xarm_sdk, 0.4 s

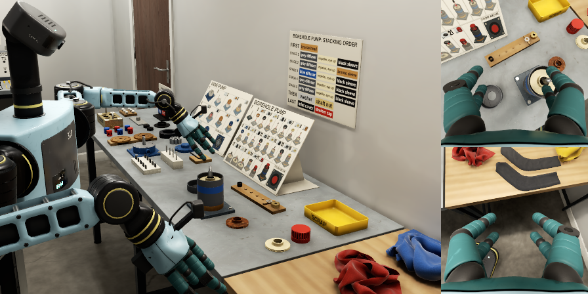R 476 -329 240, 60 22 -77, 34 -94 0, 56, tips 19 -36 131, 19 36 131, -19 36 131, -19 -36 131. L 398 562 189, 64 3 -77, 6 -100 1, 100, tips 19 58 131, 19 -58 131, -19 -58 131, -19 58 131. Base. Camera 549 -1050 708, -6 95 -30, 100 7 0
right.set_servo_cartesian([476.2, -328.9, 240.3, -179.8, -39.9, 19.7])
right.set_gripper_position(430)
right.move_thumb(18.6, -36.5, 130.8)
right.move_index(18.6, 36.2, 131.1)
right.move_middle(-18.6, 36.0, 131.1)
right.move_ring(-18.6, -36.4, 131.1)
left.set_servo_cartesian([397.8, 561.8, 189.0, 179.5, -40.0, 3.6])
left.set_gripper_position(762)
left.move_thumb(18.6, 58.2, 131.2)
left.move_index(18.6, -58.2, 131.1)
left.move_middle(-18.6, -57.9, 131.3)
left.move_ring(-18.6, 57.7, 131.1)
base.move(0.0, 0.0, 0.0)

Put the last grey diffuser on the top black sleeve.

right.set_servo_cartesian([476.4, -328.9, 240.2, -179.8, -39.9, 19.7])
right.set_gripper_position(434)
right.move_thumb(18.6, -36.7, 130.8)
right.move_index(18.6, 36.9, 130.8)
right.move_middle(-18.6, 36.9, 130.9)
right.move_ring(-18.6, -36.1, 131.3)
left.set_servo_cartesian([380.5, 618.2, 127.9, 180.0, -40.1, 5.0])
left.set_gripper_position(759)
left.move_thumb(18.6, 58.4, 131.1)
left.move_index(18.6, -57.7, 130.8)
left.move_middle(-18.6, -58.4, 131.2)
left.move_ring(-18.6, 58.4, 131.1)
